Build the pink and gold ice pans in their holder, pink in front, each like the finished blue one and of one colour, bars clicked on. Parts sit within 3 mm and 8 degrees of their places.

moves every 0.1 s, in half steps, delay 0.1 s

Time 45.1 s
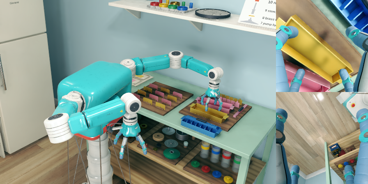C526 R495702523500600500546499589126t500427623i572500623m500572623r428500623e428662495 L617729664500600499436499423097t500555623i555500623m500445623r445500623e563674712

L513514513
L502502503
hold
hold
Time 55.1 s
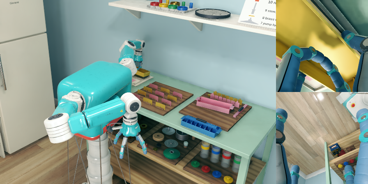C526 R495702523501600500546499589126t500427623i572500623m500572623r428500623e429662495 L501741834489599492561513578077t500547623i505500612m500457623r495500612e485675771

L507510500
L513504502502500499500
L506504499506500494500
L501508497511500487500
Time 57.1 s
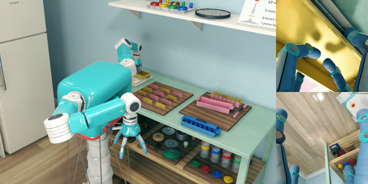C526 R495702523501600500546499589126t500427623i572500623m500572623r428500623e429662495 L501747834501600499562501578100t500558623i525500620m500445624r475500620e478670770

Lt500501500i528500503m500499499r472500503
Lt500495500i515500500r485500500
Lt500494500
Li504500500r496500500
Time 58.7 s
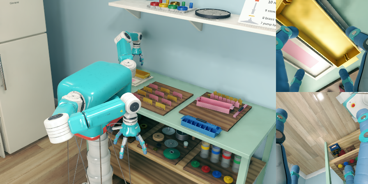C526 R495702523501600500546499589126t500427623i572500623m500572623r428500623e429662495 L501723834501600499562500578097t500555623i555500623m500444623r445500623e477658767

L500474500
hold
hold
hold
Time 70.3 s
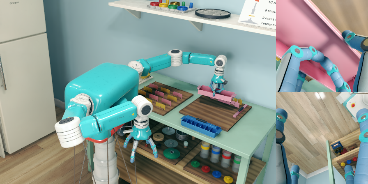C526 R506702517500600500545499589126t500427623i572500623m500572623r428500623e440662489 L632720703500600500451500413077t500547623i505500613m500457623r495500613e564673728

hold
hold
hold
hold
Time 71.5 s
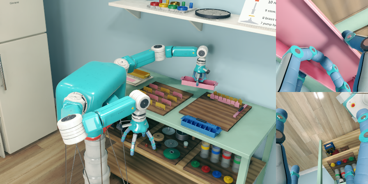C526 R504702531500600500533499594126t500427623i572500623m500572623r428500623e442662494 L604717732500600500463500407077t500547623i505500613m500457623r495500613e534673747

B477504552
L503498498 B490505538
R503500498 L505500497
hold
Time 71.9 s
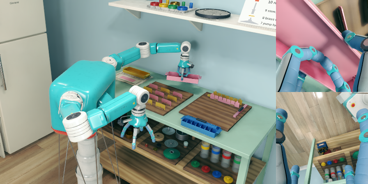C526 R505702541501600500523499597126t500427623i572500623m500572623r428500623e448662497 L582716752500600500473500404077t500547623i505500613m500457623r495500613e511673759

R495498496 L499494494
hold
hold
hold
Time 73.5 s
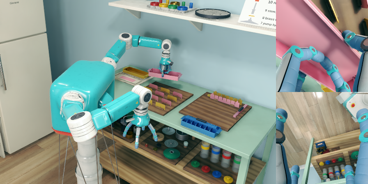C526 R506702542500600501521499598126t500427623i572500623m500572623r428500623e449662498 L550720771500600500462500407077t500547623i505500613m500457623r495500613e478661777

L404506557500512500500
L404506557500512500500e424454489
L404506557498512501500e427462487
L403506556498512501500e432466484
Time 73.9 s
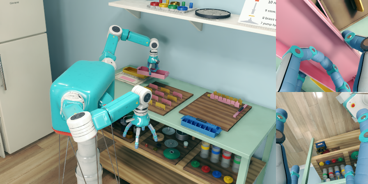C526 R506703542500600501521499598126t500427623i572500623m500572623r428500623e449662498 L527722785500600500453500412077t500547623i505500613m500457623r495500613e456647775

L403506556500512500500e439470483
L403506556500512500500e441478484
L404504557500512500500
L406506556501512502500
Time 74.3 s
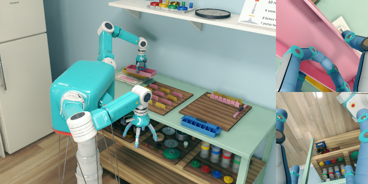C526 R506702542500600501521499598126t500427623i572500623m500572623r428500623e449662498 L505724797500600499445500416077t500547623i505500613m500457623r495500613e443642771

L408512553501512502500
L425532542500510500500
L445550533500506500500
L471556517501504502500
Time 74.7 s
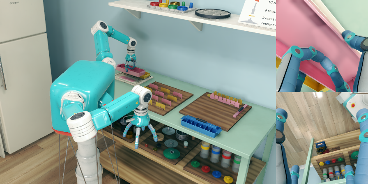C526 R506703542500600501521499598126t500427623i572500623m500572623r428500623e449662498 L487730808500600499439500421077t500547623i505500613m500457623r495500613e437643770

L490548506
L498526501
L500506500
hold
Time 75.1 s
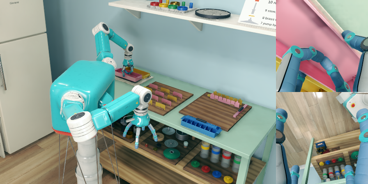C526 R506703542500600501521499598126t500427623i572500623m500572623r428500623e449662498 L485739809500600500438500422077t500547623i505500613m500457623r495500613e439644772

hold
hold
hold
L500498500
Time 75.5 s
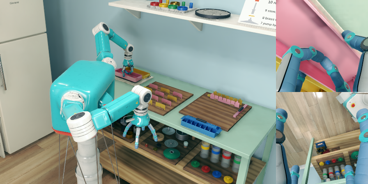C526 R506703542500600501521499598126t500427623i572500623m500572623r428500623e449662498 L485739809500600500438500422077t500547623i505500613m500457623r495500613e439644772

hold
hold
L497496499
hold
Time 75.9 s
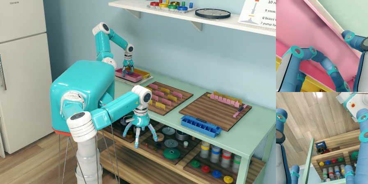C526 R506703542500600501521499598126t500427623i572500623m500572623r428500623e449662498 L485739809500600500438500422077t500547623i505500613m500457623r495500613e439644772

L498496501501500497500
L497496511506500490500
L493494520509500483500
L493498520507500484500
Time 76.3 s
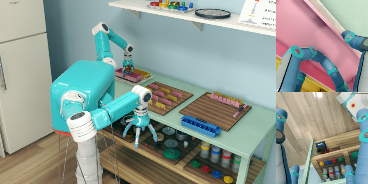C526 R506703542500600501521499598126t500427623i572500623m500572623r428500623e449662498 L485739811505600503438505422077t500547623i505500613m500457623r495500613e436644771

L497504514504500488500
R501498502 L500510507503500493500
L498514501
L493510500
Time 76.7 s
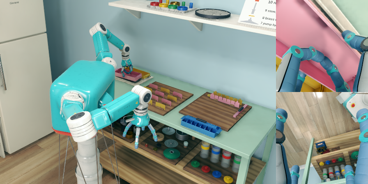C526 R506703542500600501521499598126t500427623i572500623m500572623r428500623e449662498 L485740813512599506438512422077t500547623i505500613m500457623r495500613e435645771

L487504498498500501500
L491504501494500506500
L499508503488500512500
L504510502489500516500
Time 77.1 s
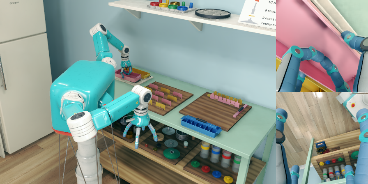C526 R506703542500600501521499598126t500427623i572500623m500572623r428500623e449662498 L484743813511599504438510422077t500546623i505500613m500456623r495500613e435646772

L504512502493500516500
L503508501497500511500
L504504500
L502500499501500502500
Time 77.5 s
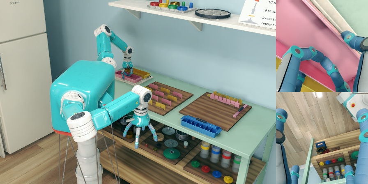C526 R506703542500600501521499598126t500427623i572500623m500572623r428500623e449662498 L484746814500600498438499422077t500546623i505500613m500456623r495500613e443649775

hold
hold
Lt500474494m500538488
Lt500491499i499500499m500514498r501500499
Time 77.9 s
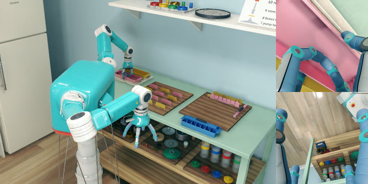C526 R506703542500600501521499598126t500427623i572500623m500572623r428500623e449662498 L485746814500600499438499422077t500546623i505500613m500456623r495500613e443648775

L500500500t500501500i501500500m500499500r499500500
Lt500502500i502500500m500498500r498500500
Lt500503500i503500500m500497500r497500500
Lt500503500i504500501m500497500r496500501
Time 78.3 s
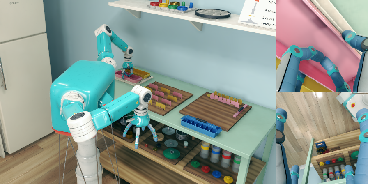C526 R506703542500600501521499598126t500427623i572500623m500572623r428500623e449662498 L485746814500600499438499422082t500549623i506500613m500453623r494500613e443649775

Lt500512500i526500508m500489500r474500508
Lt500512500i541500510m500488500r459500510
Lt500507500i539500508m500491500r461500508
Lt500499500i527500503m500493499r473500503
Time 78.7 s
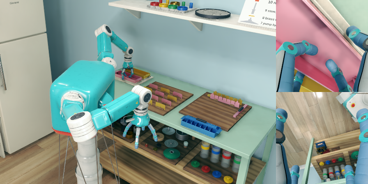C526 R506703542500600501521499598126t500427623i572500623m500572623r428500623e449662498 L485746813500600499438499422098t500559623i525500620m500447624r475500620e443649775

Lt500495500i514500500m500493499r486500500
Lt500494501i507500500r493500500
Lm500492499
Lt500498500i502500500m500492498r498500500
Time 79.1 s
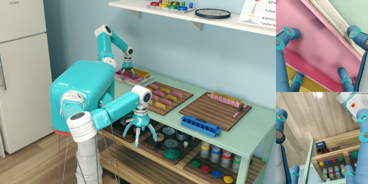C526 R506703542500600501521499598126t500427623i572500623m500572623r428500623e449662498 L484746813500600499438499422097t500556623i552500623m500445624r448500623e443649775

L502494503m500492498
L502478503m500491498
L502456503m500491498e479492492
L501434502m500492498
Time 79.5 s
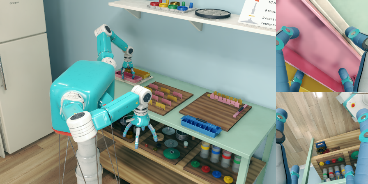C526 R506703542500600501521499598126t500427623i572500623m500572623r428500623e449662498 L485743814500600499437499422100t500554623i554500623m500441623r446500623e441647774

L500420500m500498499
L497414499m500506501
L500416500m500509501
L498432501
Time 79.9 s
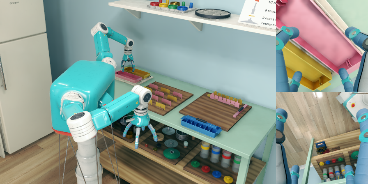C526 R506703542500600501521499598126t500427623i572500623m500572623r428500623e449662498 L485726814500600499438499422102t500554623i554500623m500439623r446500623e435643770

L498452501
L500474500
L500490500m500501500
hold
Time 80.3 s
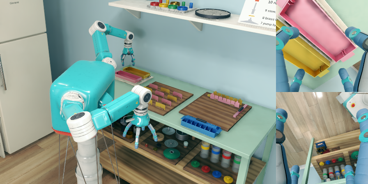C526 R506703542500600501521499598126t500427623i572500623m500572623r428500623e449662498 L485717814500600499438499422096t500554623i554500623m500445623r446500623e434641768

hold
B501500499
B508500491
B520500477
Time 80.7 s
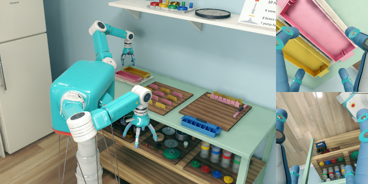C526 R506702542501600501521499598126t500427623i572500623m500572623r428500623e450662497 L485717814500600499438499422096t500554623i554500623m500445623r446500623e436641768

R505500497 L510498497 B533499459
B544498443
R501500497 L505498497 B552498432
B557496426
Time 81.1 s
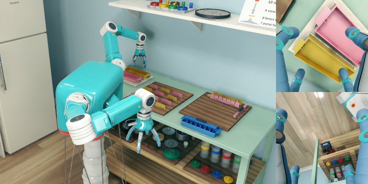C526 R510702529500600500532499595126t500427623i572500623m500572623r428500623e447662490 L521717801500600499429499430096t500554623i554500623m500445623r446500623e471641760

B557495427
B553495432
R498496501 B545494446
B534493469
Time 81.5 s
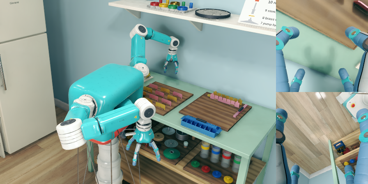C526 R507703508500600500553499585126t500427623i572500623m500572623r428500623e437662485 L579717771499600499415499447096t500554623i554500623m500445623r446500623e520641743

R498498501 L495496503 B521491494
R498496504 L492496507
hold
hold
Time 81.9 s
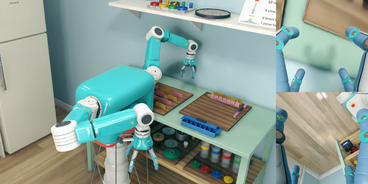C526 R509703503500600501556499583126t500427623i572500623m500572623r428500623e440662483 L590717763499600499413499450096t500554623i554500623m500445623r446500623e526641740

hold
hold
hold
hold
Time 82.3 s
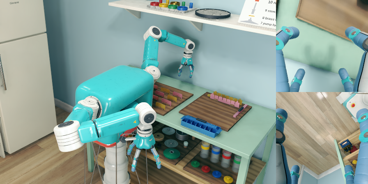C526 R510703503500600500556499583126t500427623i572500623m500572623r428500623e440662482 L590717763499600499413499450096t500554623i554500623m500445623r446500623e526641740

hold
hold
hold
L514502489500492500500t500493500i494500500m500507500r506500500 B500500500
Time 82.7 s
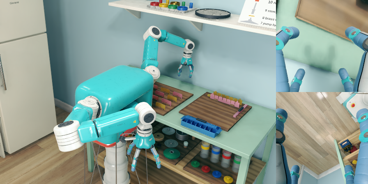C526 R509702503501600500556499583126t500427623i572500623m500572623r428500623e440662482 L590717763499600499413499450096t500554623i554500623m500445623r446500623e526641740

L531506477500484500500t500488500i489500500m500513500r511500500
L550510463500476500500i489500500r511500500
L562512456500470500500t500493500i489500500m500512500r511500500
L566514451500468500500t500496500i488500500m500512500r512500500
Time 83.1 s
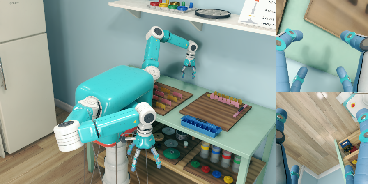C526 R509702503501600500556499583126t500427623i572500623m500572623r428500623e440662482 L598719757499600499421499439074t500544623i544500623m500456623r456500623e534642739

L568514450500466500500t500496500i488500500m500512500r512500500
L570514449502466499500t500489500i488500500m500512500r512500500
L570514449502466499500t500488500i487500500m500512500r513500500
L568514450500466500500t500488500i494500500m500507500r506500500
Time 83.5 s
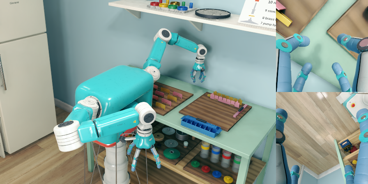C526 R509702503501600500556499583126t500427623i572500623m500572623r428500623e440662482 L613722746499600499439499421053t500536623i531500624m500469623r469500624e547646738

L568512450500466500500t500489500i494500500m500505500r506500500
L570512449502466499500t500495500i496500500m500504500r504500500
L569514447502466499500t500499500i497500499m500501500r502500499
L568514450499466498500t500494498i488500496m500511497r512500496
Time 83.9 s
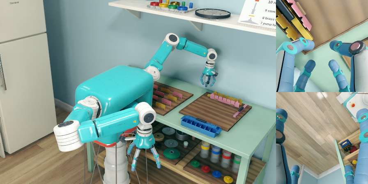C526 R509702503501600500556499583126t500427623i572500623m500572623r428500623e440662482 L629726735499600500462500408035t500525623i524500624m500476623r476500624e561656735

L568514450499466498500t500499500i498500500m500501500r502500500
L570512449502466499500t500494498i492500497m500508497r508500497
L570514449502466499500t500501500i504500501m500497501r496500501
L568518450502466499500t500501501i504500501m500497501r496500501
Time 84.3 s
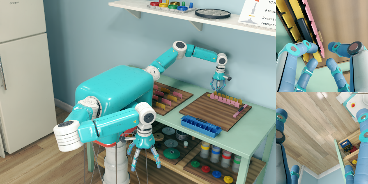C526 R509702503501600500556499583126t500427623i572500623m500572623r428500623e440662482 L642729725500600500483500401028t500522623i519500622m500480622r481500622e571665731

L563522453500470500500
L545528466500478500500t500501501
L525530480502486499500e525518469
L510518494
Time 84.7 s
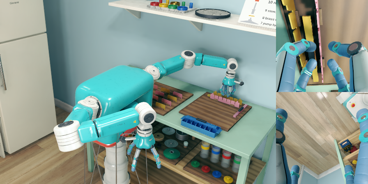C526 R510703503501600500556499583126t500427623i572500623m500572623r428500623e440662482 L656735715499600500507500400032t500523623i522500623m500478623r478500623e585676719

hold
hold
hold
hold
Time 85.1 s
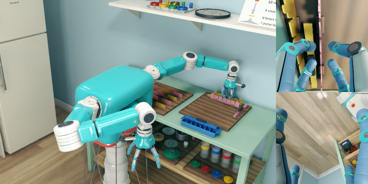C526 R509702503501600500556499583126t500427623i572500623m500572623r428500623e440662482 L657737715500600500508500400032t500523623i522500623m500478623r477500623e585676718

hold
hold
hold
L498506504500498500500t500494500i495500500m500505500r505500500
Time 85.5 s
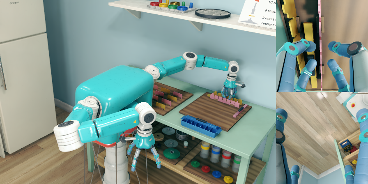C526 R509702503501600500556499583126t500427623i572500623m500572623r428500623e440662482 L657737715500600500508500400032t500523623i522500623m500478623r477500623e585676718

L498518508
L499526505500498500500t500494500i495500500r505500500
L499528503t500494500i495500500m500505500r505500500
L500522500t500495500i495500500m500505500r505500500
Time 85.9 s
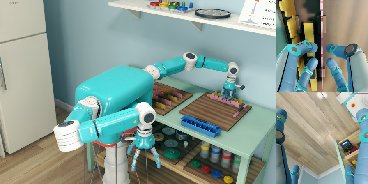C526 R509702503501600500556499583126t500427623i572500623m500572623r428500623e440662482 L657741716500600500509500400022t500517623i518500623m500482623r481500623e585678718

L500516500t500494500i495500500m500505500r505500500
L498508501t500494500i495500500m500505500r505500500
L498502501t500494500i495500500m500505500r505500500
Lt500494500i494500500m500505500r505500500
